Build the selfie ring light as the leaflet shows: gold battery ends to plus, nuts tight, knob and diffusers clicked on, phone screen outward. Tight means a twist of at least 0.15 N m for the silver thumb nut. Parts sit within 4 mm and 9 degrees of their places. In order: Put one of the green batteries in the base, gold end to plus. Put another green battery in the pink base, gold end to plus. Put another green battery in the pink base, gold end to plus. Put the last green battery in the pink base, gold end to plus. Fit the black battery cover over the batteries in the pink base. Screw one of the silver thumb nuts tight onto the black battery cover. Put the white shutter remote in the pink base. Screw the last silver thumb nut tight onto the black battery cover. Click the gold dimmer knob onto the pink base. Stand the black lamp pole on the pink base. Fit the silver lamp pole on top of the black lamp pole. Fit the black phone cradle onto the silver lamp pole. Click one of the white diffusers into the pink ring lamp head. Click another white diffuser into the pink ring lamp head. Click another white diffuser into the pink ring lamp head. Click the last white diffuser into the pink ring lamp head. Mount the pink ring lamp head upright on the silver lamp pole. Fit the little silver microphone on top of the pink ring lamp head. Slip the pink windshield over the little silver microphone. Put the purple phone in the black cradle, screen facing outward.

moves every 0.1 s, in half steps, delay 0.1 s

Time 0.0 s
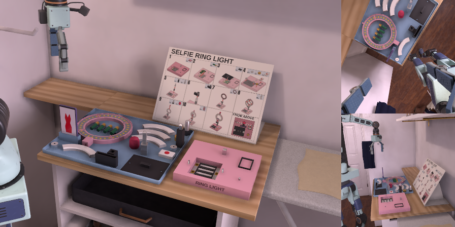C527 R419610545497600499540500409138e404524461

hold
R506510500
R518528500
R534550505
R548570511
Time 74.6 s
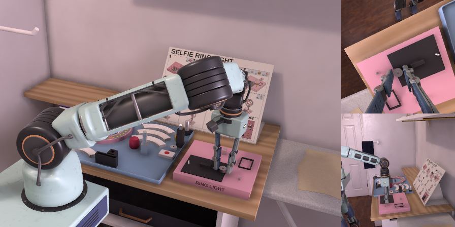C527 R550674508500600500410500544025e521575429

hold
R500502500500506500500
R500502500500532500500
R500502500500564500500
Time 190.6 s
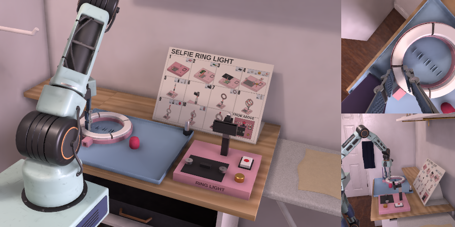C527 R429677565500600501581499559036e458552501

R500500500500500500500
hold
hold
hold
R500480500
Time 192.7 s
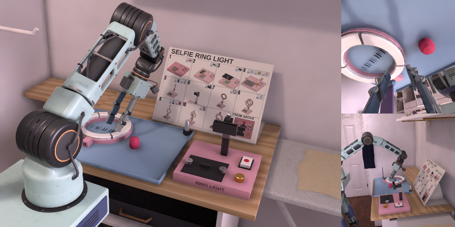C527 R462670562453584474553504415046e481568504

R506516494492522504500
R498512496496510502500
hold
R500500500
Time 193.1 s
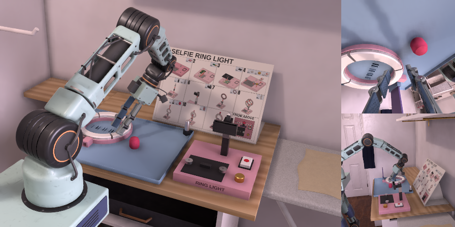C527 R463672561447582477540500408046e483569504

hold
R500502500
R492512496
R484522492
R480530492
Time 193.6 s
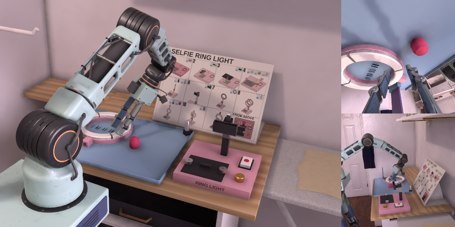C527 R462674560447582477540500408046e483569504

R478532491
R484526494
R490516496
R496506498
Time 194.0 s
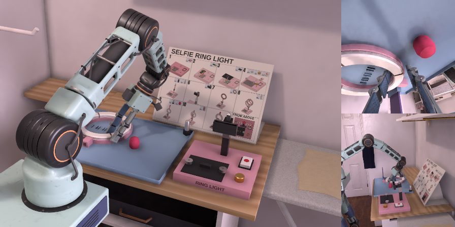C527 R458680559447582477540500408046e482571505

R498502498
hold
R500500500500500500460
R500500500500500500460
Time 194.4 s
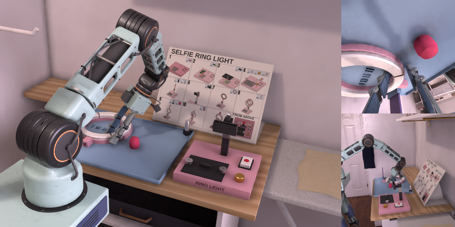C527 R458681558447582477540500408046e482571505

R500500500500500500460
R500500500500500500461
hold
hold
